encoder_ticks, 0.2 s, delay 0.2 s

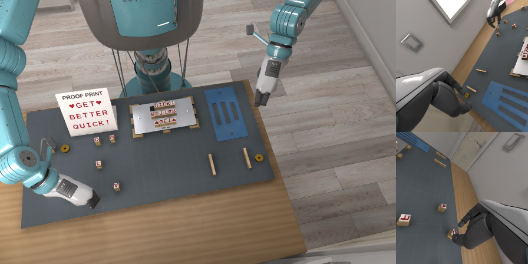R joints 72 32 -66 48 96 -56 -51, 641 -253 66, 0 0 -100, 60 80 0, 10, tips 15 29 124, 15 65 125, 6 43 74. L joints 92 72 -90 121 67 -53 31, 481 269 185, 0 0 -100, -91 42 0, 10, tips 15 -29 124, 15 -65 125, 7 -43 74. Torso joints 295. Base. Camera 868 -30 876, -41 14 -90, 22 97 5
2871,2414,1294,2591,3139,1410,1469,10,15,29,124,15,65,125,6,43,74,3090,2865,1027,3424,2810,1442,2403,10,15,-29,124,15,-65,125,7,-43,74,295,0,0,2048

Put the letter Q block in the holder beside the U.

2868,2401,1300,2558,3144,1410,1443,10,15,29,124,15,66,125,6,43,74,3090,2865,1027,3424,2810,1442,2404,10,15,-29,124,15,-66,125,7,-43,73,295,0,0,2048
